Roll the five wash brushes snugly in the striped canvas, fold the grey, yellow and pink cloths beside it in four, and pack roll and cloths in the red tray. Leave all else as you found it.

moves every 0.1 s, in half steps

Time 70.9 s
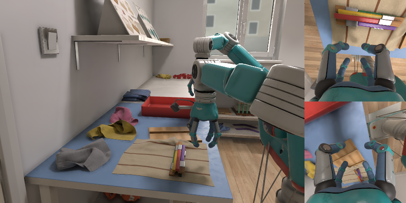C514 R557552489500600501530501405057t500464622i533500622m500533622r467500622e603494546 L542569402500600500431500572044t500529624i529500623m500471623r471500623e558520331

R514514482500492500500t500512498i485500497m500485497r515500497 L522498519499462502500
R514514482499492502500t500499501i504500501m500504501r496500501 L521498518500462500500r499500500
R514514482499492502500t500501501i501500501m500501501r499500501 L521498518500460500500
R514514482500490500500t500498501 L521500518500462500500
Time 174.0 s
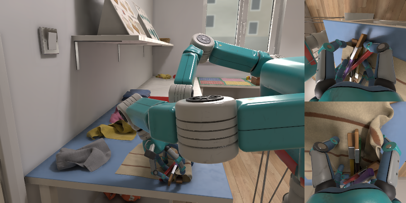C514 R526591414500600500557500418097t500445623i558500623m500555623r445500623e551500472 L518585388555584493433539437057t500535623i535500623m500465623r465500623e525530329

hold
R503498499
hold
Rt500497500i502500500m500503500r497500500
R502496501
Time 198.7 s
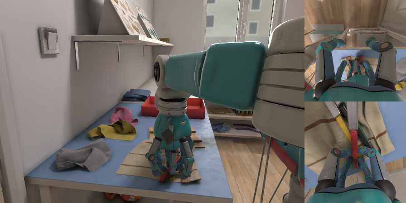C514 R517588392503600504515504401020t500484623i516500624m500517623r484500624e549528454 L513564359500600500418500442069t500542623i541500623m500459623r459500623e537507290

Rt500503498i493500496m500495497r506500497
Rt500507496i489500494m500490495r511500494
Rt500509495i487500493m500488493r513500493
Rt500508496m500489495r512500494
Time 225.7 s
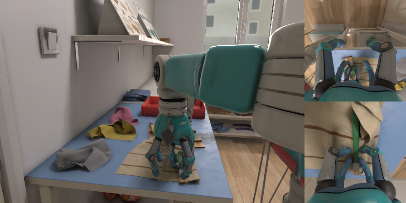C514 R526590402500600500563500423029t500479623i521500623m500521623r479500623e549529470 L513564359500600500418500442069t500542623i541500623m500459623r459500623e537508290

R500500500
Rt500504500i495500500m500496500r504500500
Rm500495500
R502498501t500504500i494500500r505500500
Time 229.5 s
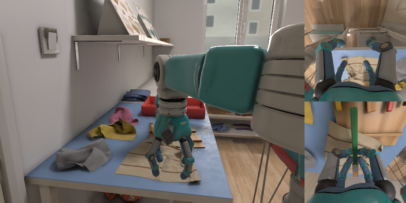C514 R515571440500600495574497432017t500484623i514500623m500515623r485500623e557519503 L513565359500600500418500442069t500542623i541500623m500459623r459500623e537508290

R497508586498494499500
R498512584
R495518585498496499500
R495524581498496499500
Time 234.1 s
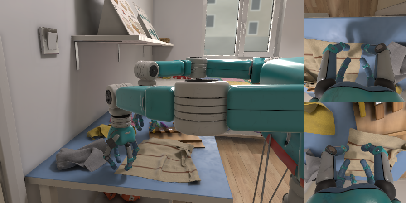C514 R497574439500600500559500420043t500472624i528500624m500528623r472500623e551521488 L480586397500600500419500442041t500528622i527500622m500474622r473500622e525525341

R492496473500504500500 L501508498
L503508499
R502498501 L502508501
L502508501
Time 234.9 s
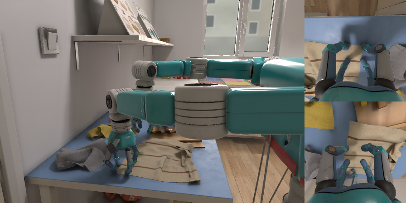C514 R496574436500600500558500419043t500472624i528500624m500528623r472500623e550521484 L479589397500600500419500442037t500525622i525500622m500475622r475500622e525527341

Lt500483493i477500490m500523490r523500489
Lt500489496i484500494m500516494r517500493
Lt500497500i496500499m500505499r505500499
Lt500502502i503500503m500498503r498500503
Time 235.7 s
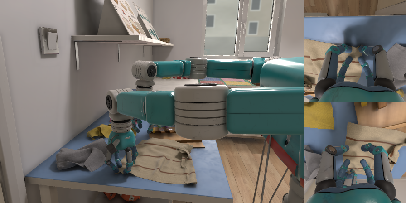C514 R496574436500600500558500419043t500472624i528500624m500528623r472500623e550521484 L480589397499600500419500442029t500521622i521500622m500479622r479500622e525527341

Lt500507502i506500502
Lt500499500i499500500m500502500r501500500
Lt500494498i492500497m500509497r508500497
Lt500488495i485500493m500516493r516500493
Lt500487494i482500491m500518491r518500491
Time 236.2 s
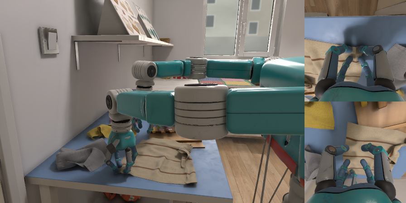C514 R496574436500600500558500419043t500472624i528500624m500528623r472500623e550521484 L479590397499600500419500442020t500518621i516500620m500485620r484500620e525527341

Lt500486493i481500489m500519489r519500489
Lt500492497i489500495m500511495r511500495
Lt500491496i487500493m500514492r514500492
hold
Lt500489494i484500490m500517489r517500489
Lt500488494m500518489r518500489
Lt500488493i483500489m500518488
Lt500487493m500519488r519500488
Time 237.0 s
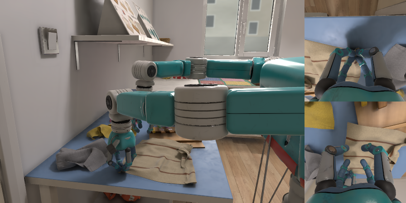C514 R496574436500600500558500419043t500472624i528500624m500528623r472500623e550521484 L479590397499600500419500442004t500510619i507500618m500492618r492500618e525527341

Lt500487492i482500488m500519487
hold
L501500498t500486491m500520485r520500486
Lm500520486
hold
L502500501i482500487
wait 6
L495492491
L488482482
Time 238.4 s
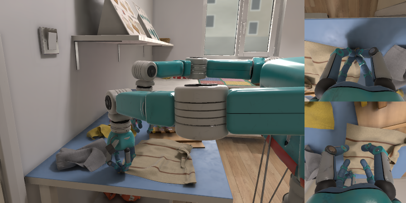C514 R496574436500600500558500419043t500472624i528500624m500528623r472500623e550521484 L479589396500600500419500442004t500510619i507500618m500492619r492500618e525527341

L483480475
L482484472i481500487
L481488470500502500500
L481490470
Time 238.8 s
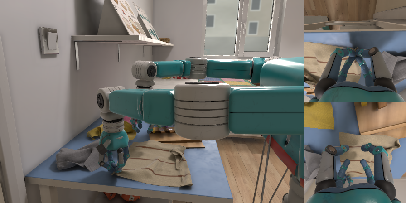C514 R496574436500600500558500419043t500472624i528500624m500528623r472500623e550521484 L474587390500600500418500442004t500510619i507500618m500492619r492500619e525525338

L481492470
L480494471
L480496471
L482496472499500497500
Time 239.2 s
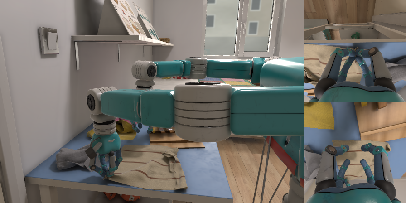C514 R496574436500600500558500419043t500472624i528500624m500528623r472500623e550521484 L470586384500600500418500442004t500510619i507500618m500492619r492500619e524525336

L490496483
L498496495500500500500
hold
hold
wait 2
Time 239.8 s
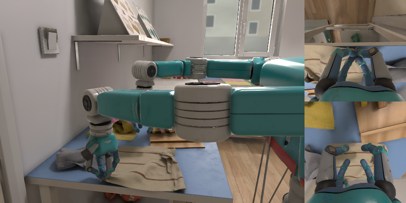C514 R496574436500600500558500419043t500472624i528500624m500528623r472500623e550521484 L469586382501600500418501442004t500510619i507500618m500492619r492500619e524525336

R478502495
R456508491
R448516488
R451520491499502502500
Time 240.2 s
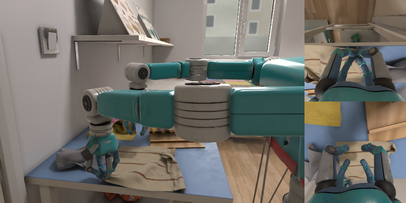C514 R488576434501600500558500419043t500472624i528500624m500528623r472500623e549522475 L469586382501600500418501442004t500510619i507500618m500492619r492500619e524525336

R455526493
R461534494
R473540497500500500500
R487528501e512514413
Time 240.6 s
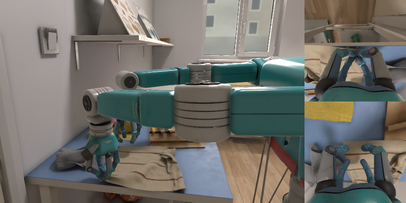C514 R480584433500600499558499418043t500472624i528500624m500528623r472500623e549526455 L469586382501600500418501442004t500510619i507500618m500492619r492500619e524525336

Re507506459
R500498504
hold
hold
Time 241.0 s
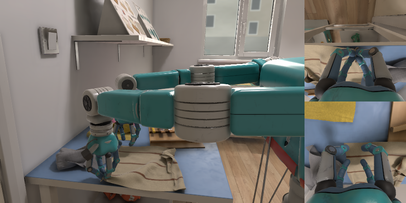C514 R479585433500600500558500418043t500472624i528500624m500528623r472500623e550526451 L469586382501600500418501442004t500510619i507500618m500492619r492500619e524525336

R503486499501500503500t500506500i494500500m500495500r505500500e493494545 L507486499501500503500
R507476499502500505500m500494500r506500500 L512478499500500504500
R514472502502500505500t500506500i494500500 L513472499500500504500
R519470497499500506500t500506499i493500499m500494499r506500499 L520470500501500507500m500521485
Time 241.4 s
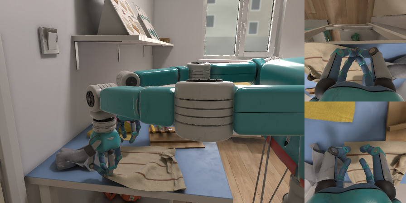C514 R480582433497600501558502418033t500477624i523500624m500524624r476500624e548524463 L471583382498600500418499442004t500510619i507500618m500492619r492500619e524523332

R523466497501500507500t500506500i493500500m500494500r506500500 L526468496501500507500
R529468498501500507500t500506500i494500500m500494500r506500500 L532470497501500507500
R532472497501500507500t500505500i494500500m500495500r505500500 L536472498501500507500
R537478497501500507500t500506500i494500500m500494500r506500500 L538474499501500507500r520500486
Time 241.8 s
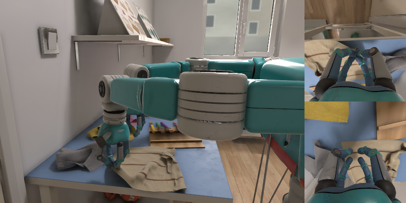C514 R486576433492600502557506418020t500484624i516500624m500518623r482500623e549521475 L477577382492600501419494442004t500510619i507500618m500492619r492500619e525519324

R539484496501500507500t500506500i494500500m500494500r506500500 L538476499501500507500
R541490496501500507500t500506500i494500500m500494500r506500500 L539480500501500507500
R541492496501500507500t500506499i493500499m500494499r506500499 L539482500501500507500
R528496497t500506499i493500499m500494499r506500499 L527488499
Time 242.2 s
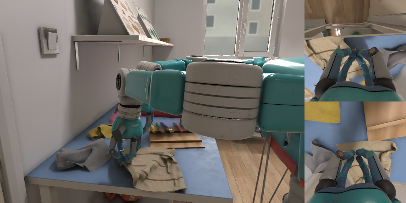C514 R494574432486599502557510418007t500491623i510500624m500511623r489500623e550519485 L484573382487599502419490442004t500510619i507500618m500492619r492500619e526515317

Rt500505500i493500500m500494500r506500500
R502498501t500505500i494500499m500495500r505500500
Rm500494500r506500500
Rt500505497i492500496m500494497r506500497
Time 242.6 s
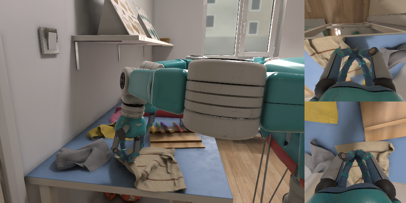C514 R495574432486599502557510418001t500493625i508500625m500508625r492500625e551519486 L485573382487599502419490442004t500510619i507500618m500492619r492500619e526515316

Rt500507497i489500495m500492496r509500496
Ri490500495
Rt500507497i490500495m500492496r508500496
Rm500493496 B507500507
Rt500506496i492500495r507500496 B516500518
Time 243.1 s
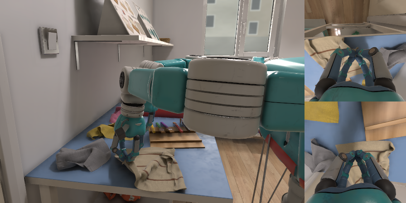C514 R493573431486599502558510419000t500494625i507500625m500507624r492500625e549519486 L484572381486599502420490441004t500510619i507500618m500492619r492500619e525515316

B519501524
Ri491500495 B512501517
hold
hold
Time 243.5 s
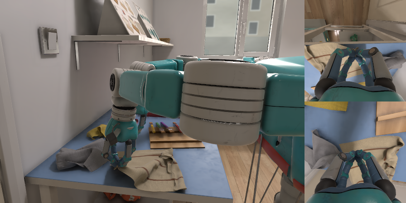C514 R487574427486599502561510421000t500494624i507500625m500507624r492500624e540519483 L481572376486599501422490438004t500510619i507500618m500492619r492500619e524515312

Ri492500496
hold
Rt500505497
hold
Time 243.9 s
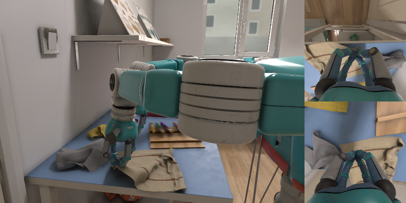C514 R487574427486599502561510421000t500494624i507500625m500507624r492500624e540519483 L480573376487599501422490438004t500510619i507500618m500492619r492500619e524515313

hold
hold
hold
Ri493500496 B500500500
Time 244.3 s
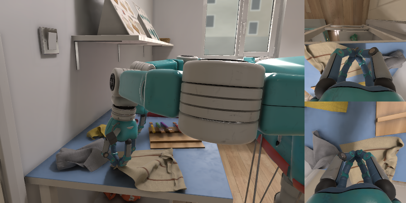C514 R487574427486599502561510421000t500494624i507500625m500507624r492500624e540519483 L480573376487599501422490438004t500510619i507500618m500492619r492500619e524515313

Rt500505497r506500496
R495500496500498500500t500503497i495500496m500495497r504500497
R488502492499496497500t500500498i499500498m500498498r501500498
R484504491499494497500t500493499i507500499m500506499r494500499
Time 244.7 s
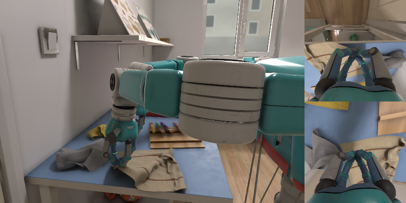C514 R485575426487599501562509422002t500493623i508500624m500507623r492500623e540520482 L480573376487599501422490438004t500510619i507500618m500492619r492500619e524515313

R483504490499492497500t500495500i504500500m500503500r497500500
R483506490499492497500t500491500i509500500m500508500r492500500
R484508491499494497500t500495500i505500500m500505500r496500500
R486510492499494497500t500493500i507500500m500508500r493500500
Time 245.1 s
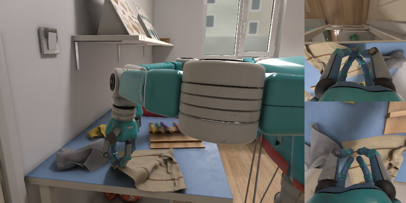C514 R482577424490599500567507426016t500484623i515500623m500514623r486500623e539521476 L480573376487599501422490438004t500510619i507500618m500492619r492500619e524515313

R488512492501494498500t500497500i504500500m500504500r496500500
R488514492501494498500t500495500i506500500m500506500r494500500
R489516495499494497500t500497500i504500500
R488516497499492497500t500495500i505500500m500506500r494500500
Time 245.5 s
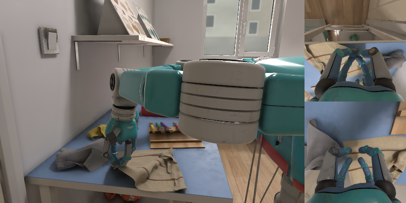C514 R479581423492600499570505429027t500480623i521500623m500519623r480500623e539524471 L480573376487599501422490438004t500510619i507500618m500492619r492500619e524515313

R491516496499492497500t500497500i503500500r496500500
R493516497499494497500t500495500i505500499m500506500r495500500
R494518499499494497500t500497500i503500499m500503500r497500500
R493518501501494498500t500495500i506500500m500506500r494500500
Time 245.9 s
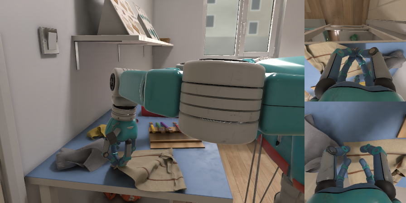C514 R477585422494600498574503433036t500475623i525500623m500524623r475500623e539526467 L480573376487599501422490438004t500510619i507500618m500492619r492500619e524515313

R496518500501494498500
R498516499
R500512500498498499500
R500510500
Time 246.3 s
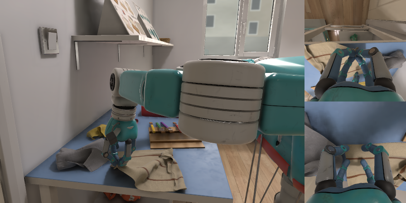C514 R476588422495600498576502435043t500472623i529500623m500529623r471500623e539529465 L480573376487599501422490438004t500510619i507500618m500492619r492500619e524515313

R500510500500500500500
R503510499
R503508499
R502504501
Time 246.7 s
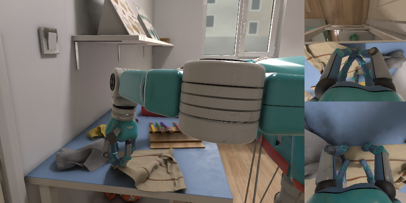C514 R476590422495600498576502435044t500472623i528500623m500529623r471500623e539530464 L480573376486599501422490438004t500510619i507500618m500492619r492500619e524515313

hold
hold
R501502498t500501500i499500500m500498500r502500500
Rt500507498i490500497m500489497r511500497
Rt500501500i499500500m500498500r502500500
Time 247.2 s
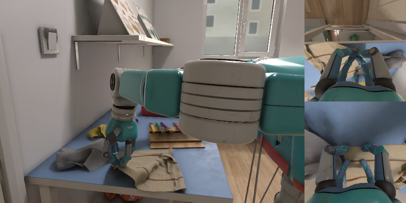C514 R476591422495600498576502435040t500473622i526500622m500527623r473500623e539530464 L480573376487599501422490438004t500510619i507500618m500492619r492500619e524515313

Rt500508498i489500497m500488496r512500496
Rt500499501i502500502m500502501r498500501
Rt500503500i496500500m500495499r505500499
R502498501t500509497i488500496m500487495r513500495
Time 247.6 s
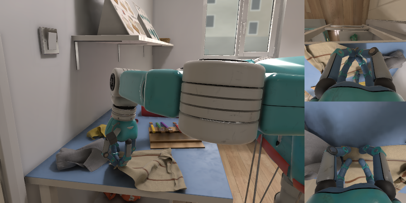C514 R476591422495600498576502435031t500477622i521500621m500521621r478500622e539530464 L480573376487599501422490438004t500510619i507500618m500492619r492500619e524515313

Rt500518491i477500488m500476487r525500487
Rt500517492m500477488r523500488
Rt500509497i489500495m500488495r512500495
Rt500503500i494500498m500494498r504500499
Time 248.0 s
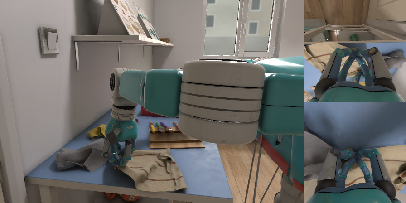C514 R476591422495600498576502435006t500489618i509500617m500508616r494500616e539530464 L480573376487599501422490438004t500510619i507500618m500492619r492500619e524515313

Rm500494498r504500499
Rt500504499i493500497m500493497r505500498
Ri492500497m500492497r506500498
Rt500510494i485500491m500485491r513500492
Rt500512494i483500490m500483490r515500491
Rt500514492i480500487m500480487r517500488
Rr518500488
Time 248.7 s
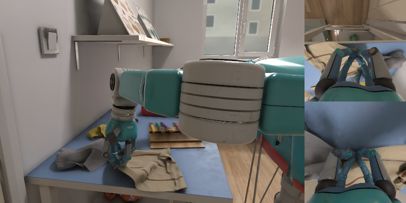C514 R476591422495600498576502435005t500489620i509500619m500508619r494500618e539530464 L480573376487599501422490438004t500510619i507500618m500492619r492500619e524515313

Rt500515491i479500486m500479486
Rm500479485r519500487
Ri479500485
R502500501
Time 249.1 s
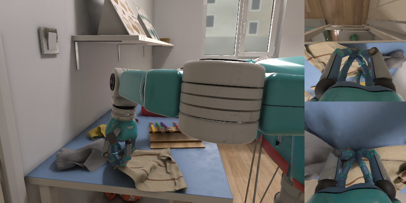C514 R476591422495600498576502435005t500489620i509500619m500507619r494500618e539530464 L480573376487599501422490438004t500510619i507500618m500492619r492500619e524515313

hold
Rt500516490
hold
R501500498
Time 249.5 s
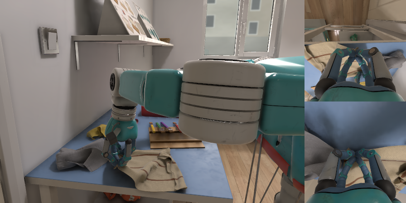C514 R476591422495600498576502435005t500490620i509500619m500507619r494500618e539530464 L480573376487599501422490438004t500510619i507500618m500492619r492500619e524515313

Rm500478484r520500486
hold
hold
Ri478500484
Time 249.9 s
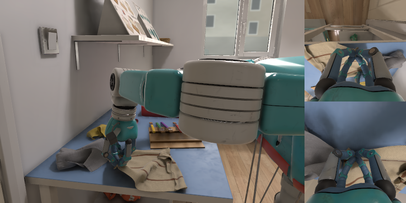C514 R476591422495600498576502435005t500489620i509500619m500507619r494500618e539530464 L480573376487599501422490438004t500510619i507500618m500492619r492500619e524515313

hold
hold
R509478500501506503500 L504492500
R517458501500510504500 L509488500500502500500
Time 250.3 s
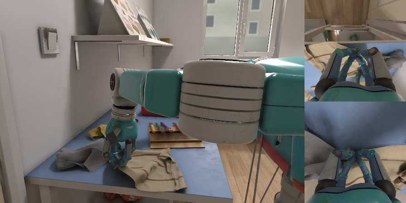C514 R477590422495600498575503433004t500490620i508500619m500507619r494500618e539530465 L480572376487599501422490438004t500510619i507500618m500492619r492500619e524515313

R524446504500512504500 L513486499500504500500
R529448504500514504500r520500485e500466544 L514488498
R531450505502514505500 L512488499500502500500
R534454508502514505500 L512486499500502500500
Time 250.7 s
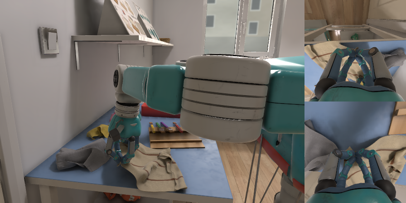C514 R482580423491600500568506427004t500490620i508500619m500507619r494500618e539523475 L483570376487599502421490440004t500510619i507500618m500492619r492500619e524514312

R537456510500514504500 L513486499500504500500
R540458509500512504500 L512488499
R542460510500512504500 L512488499502502501500
R539464511501512503500 L512488499502502501500
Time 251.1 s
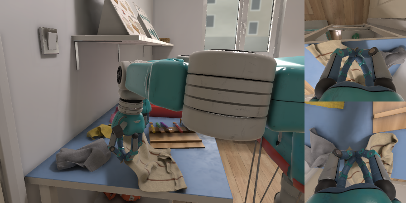C514 R490572425487599501560509420004t500490620i508500619m500507619r494500618e540518483 L485568376487599502419490442004t500510619i507500618m500492619r492500619e525512310

R525476507501508503500
hold
hold
L502496501
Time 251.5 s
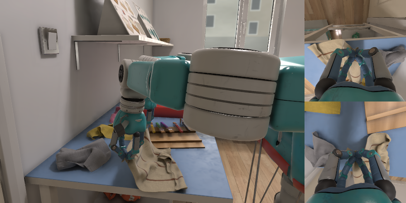C514 R493569426486599502557510418004t500490620i508500619m500507619r494500618e541517486 L486568376486599503419491442004t500510619i507500618m500492619r492500619e525512309

hold
hold
hold
L502496501
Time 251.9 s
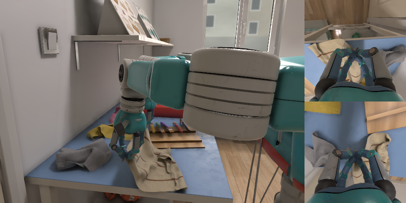C514 R493569426486599502557510418004t500490620i508500619m500507619r494500618e541517486 L486567376486599503419491442004t500510619i507500618m500492619r492500619e525512309

hold
hold
hold
R522482499 L523484497499500502500
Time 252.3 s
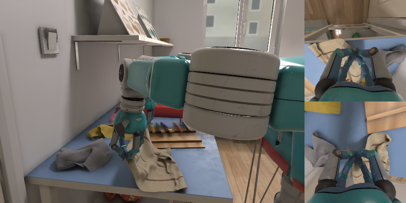C514 R493569426486599502557510418004t500490620i508500619m500507619r494500618e541517486 L486567376486599503419491442004t500510619i507500618m500492619r492500619e525512310

R547468497 L545470496
R558460497501500503500 L556460497
R556460497 L554460498
R552460497 L549460498499500502500
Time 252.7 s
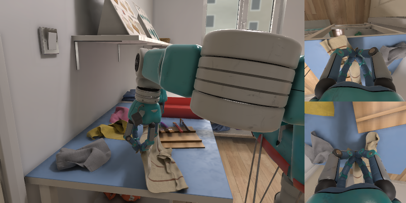C514 R503562426485599503557511419004t500490620i508500619m500507619r494500618e542513490 L496561376485599502419490442004t500510619i507500618m500492619r492500619e527508306

R553460499500500500500e508470517 L549458498
R553456499499500502500 L551456499501500503500
R551456499 L548456500
R549456498 L547456499
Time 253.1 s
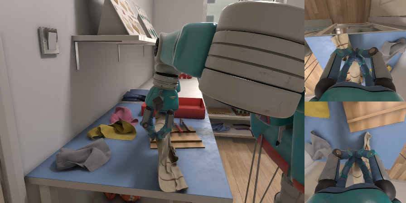C514 R514554426484599502557511419004t500490620i508500619m500507619r494500618e544507494 L506552375483599503419488442004t500510619i507500618m500492619r492500619e529502303

R548456500502500501500 L547454499
R549454498501500503500 L548456500499502502500
R549452498 L547454499t500486491
R548452500 L544452500
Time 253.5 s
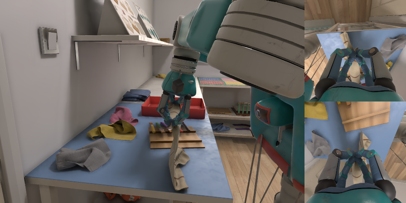C514 R524544425483598503557512418004t500490620i508500619m500507619r494500618e546501495 L516543375482598503419487443004t500510619i507500618m500492619r492500619e531497302

R548452501502500501500 L544452500502500501500
R547452499501500503500 L544452500501500503500r520500485
R547452499 L544452500i481500486
R546452501e519456502 L544452500499500502500
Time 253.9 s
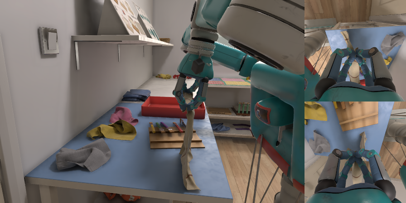C514 R534534425481598503556513418004t500490620i508500619m500507619r494500618e549494495 L525533375481598503419486443004t500510619i507500618m500492619r492500619e534491302

R544452500500500500500e527442503 L542452499
R545450498e526448501 L542450499
R547450499501500503500 L542450499499500502500
R544450500 L542452499
